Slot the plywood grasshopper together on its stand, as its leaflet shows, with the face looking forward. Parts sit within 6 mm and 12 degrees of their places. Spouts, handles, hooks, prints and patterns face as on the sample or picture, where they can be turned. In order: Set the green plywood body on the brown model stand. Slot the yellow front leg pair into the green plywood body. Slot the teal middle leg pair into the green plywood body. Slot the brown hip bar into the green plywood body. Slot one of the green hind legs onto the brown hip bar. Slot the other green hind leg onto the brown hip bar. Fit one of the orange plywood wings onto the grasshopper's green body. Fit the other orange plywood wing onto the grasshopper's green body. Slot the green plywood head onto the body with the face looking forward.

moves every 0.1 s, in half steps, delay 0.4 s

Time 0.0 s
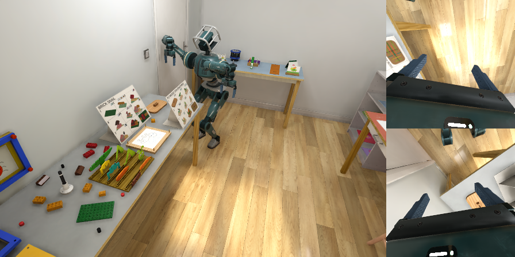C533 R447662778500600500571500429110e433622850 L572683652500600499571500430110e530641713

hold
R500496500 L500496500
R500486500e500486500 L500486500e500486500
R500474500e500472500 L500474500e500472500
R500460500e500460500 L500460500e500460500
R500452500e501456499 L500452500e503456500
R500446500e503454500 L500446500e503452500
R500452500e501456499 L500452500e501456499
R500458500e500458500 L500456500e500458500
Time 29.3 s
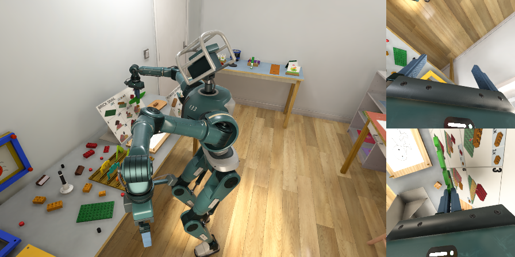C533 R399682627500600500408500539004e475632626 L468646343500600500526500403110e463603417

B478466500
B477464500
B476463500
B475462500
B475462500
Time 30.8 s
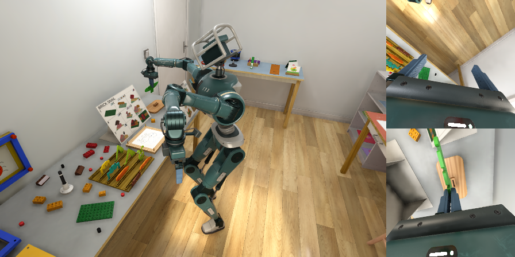C533 R417683683500600499408500539004e493632681 L487645399500600500526500403110e481603473

hold
hold
hold
R500510500
R501524502
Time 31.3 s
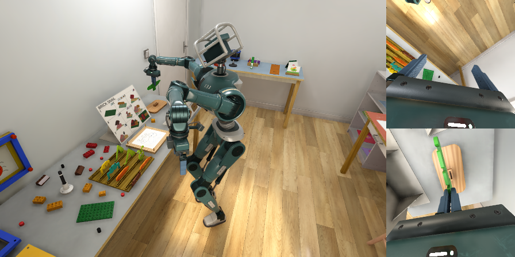C533 R420682692500600499408500539004e495632690 L489645408500600499526500403110e484603482

R502544503
R501560504
R502570506
R501572504
R502572503
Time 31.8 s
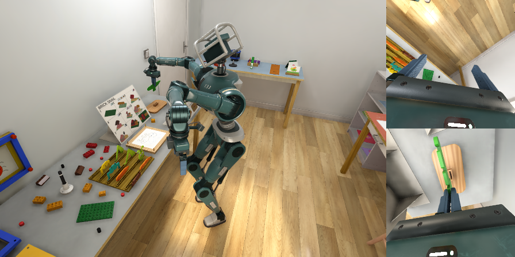C533 R420685692500600500408500539004e495632690 L489645408500600500526500403110e484603482

R502570503
R502560503
R500548503
R498530501
R500516500
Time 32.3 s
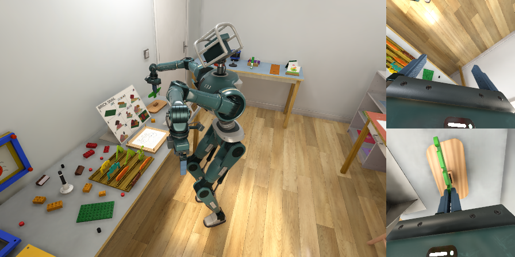C533 R420702693500600499408500539004e494633690 L489645408500600500526500403110e484603482

hold
hold
R500500500
hold
hold
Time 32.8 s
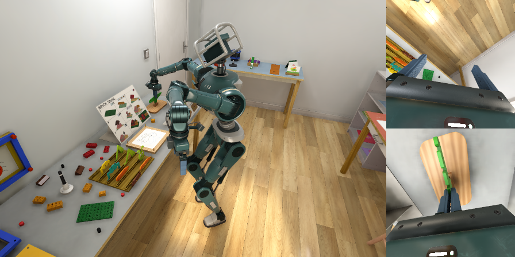C533 R421713694500600499408500539004e492634689 L489645408500600500526500403110e484603482

hold
R500502500
R499506498502498499500
R500510497
R500512497
R502516499
R500518500
R500518500
R500516500
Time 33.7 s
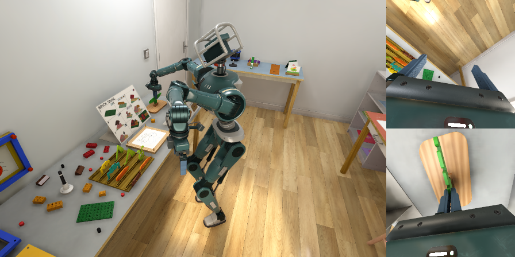C533 R421715693500600500407500538004e491634689 L489645408500600500526500403110e484603482

R500514500
R500510500
R500508500
hold
hold
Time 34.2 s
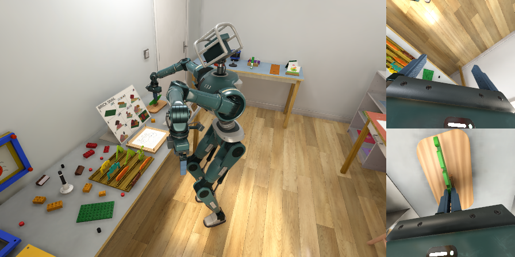C533 R421719693500600500407500538004e490634688 L489645408500600500526500403110e484603482

hold
hold
R500502500
hold
R499500498500500500512
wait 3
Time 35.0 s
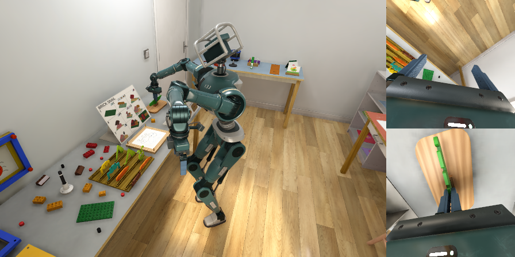C533 R421720693500600500407500538004e489634688 L489645408500600500526500403110e484603482

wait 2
R500494500
R500486500
R499474498
R500462493500500500508
R496450475
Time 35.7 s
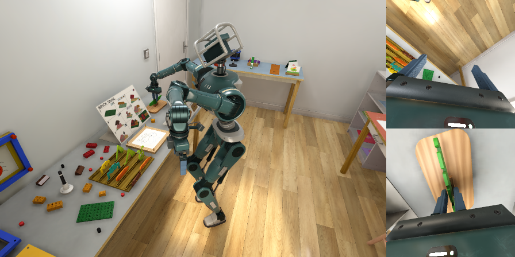C533 R421720693500600500407500538016e489634688 L489645408500600500526500403110e484603482

R493444458500498500500
R488444434
R486448418500498500500
R482452406500498500500
R481454399500498500500
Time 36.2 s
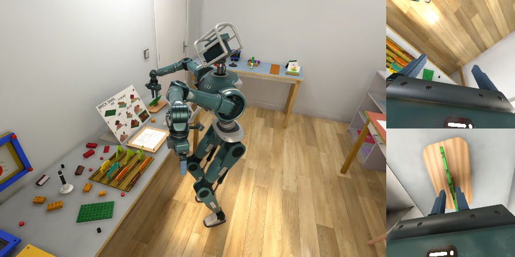C533 R420711690500600500407500538024e492634689 L489645408500600500526500403110e484603482

R482460396499496498500
R482468396
R481478394500496500500e450476470
R481488392
R480498390500498500500
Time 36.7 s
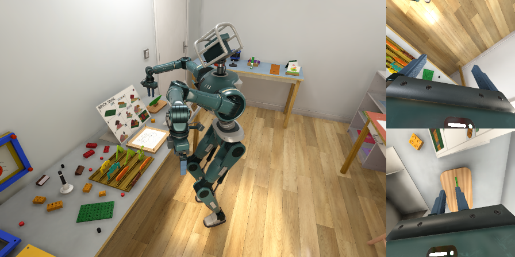C533 R416698667500600500407499536024e489632688 L489645408500600500526500403110e484603482

R481510389499498498500
R481516392500496500500
R481518392
R480518390498496501500
R480518390e441494429
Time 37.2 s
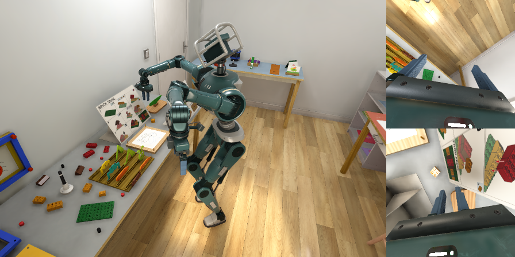C533 R411694639500600501406500533024e475627680 L489645408500600500526500403110e484603482

R481518392e444492422
R480518390500498500500e447500417
R480518390500496500500
R481518392
R481518392498496501500
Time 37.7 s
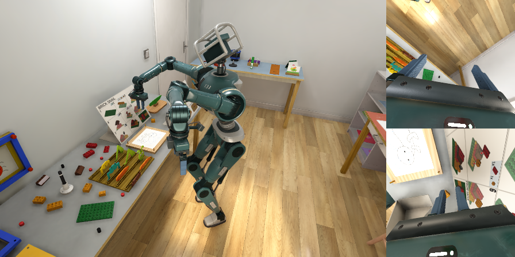C533 R406699610500600501405500531024e459625664 L489645408500600500526500403110e484603482

R481518394
R482516406
R485514421500498500500
R489508443
R494506462
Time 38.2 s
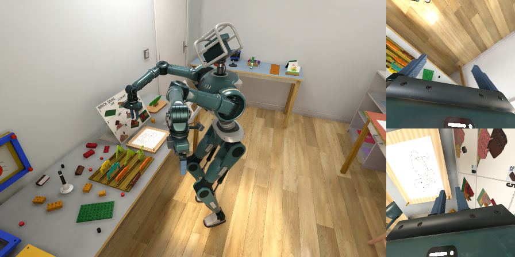C533 R401704582500600500404500528024e447628641 L489645408500600500526500403110e484603482

R496502481
hold
hold
hold
hold
